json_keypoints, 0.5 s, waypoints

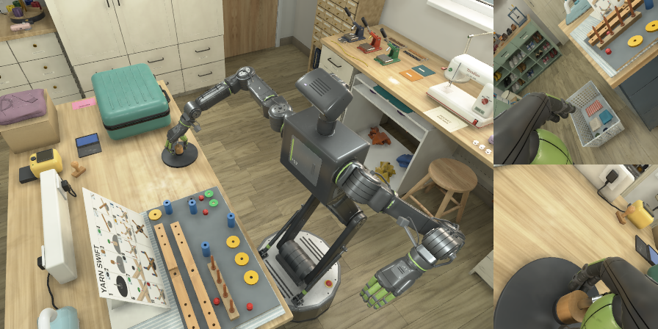R 379 -565 29, -2 -3 -100, 99 -11 -2, 46, tips 15 16 124, 25 77 126, 6 76 125, -10 42 57, -22 41 51. L 200 473 206, 0 1 -100, -98 17 0, 96, tips 15 12 123, 21 -106 124, 4 -106 125, -13 -107 122, -28 -104 102. Base. Camera 752 596 1150, -38 -58 -72, -83 55 0
{"right": {"points": [382.0, -561.9, 149.2, 346.6, -561.5, 29.9, 411.8, -568.9, 28.6], "thumb": [15.1, 16.2, 124.5], "index": [25.0, 77.1, 125.9], "middle": [6.2, 76.5, 125.2], "ring": [-9.8, 42.4, 56.8], "little": [-21.9, 41.1, 51.3]}, "left": {"points": [200.0, 472.5, 326.0, 142.8, 483.4, 206.2, 257.0, 463.2, 205.9], "thumb": [15.1, 12.0, 123.1], "index": [21.1, -105.7, 124.2], "middle": [4.0, -106.2, 125.3], "ring": [-12.5, -106.9, 121.5], "little": [-28.1, -104.4, 102.2]}, "base": [0.0, 0.0, 0.000]}

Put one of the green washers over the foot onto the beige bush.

{"right": {"points": [381.8, -561.1, 243.9, 343.2, -560.4, 124.6, 415.3, -568.6, 123.3], "thumb": [15.2, 13.5, 124.4], "index": [23.9, 80.1, 125.8], "middle": [6.4, 81.0, 125.1], "ring": [-9.7, 40.2, 65.5], "little": [-20.9, 38.9, 58.7]}, "left": {"points": [200.0, 472.7, 326.0, 142.7, 483.6, 206.1, 257.0, 463.4, 205.9]}, "base": [0.0, 0.1, 0.000]}
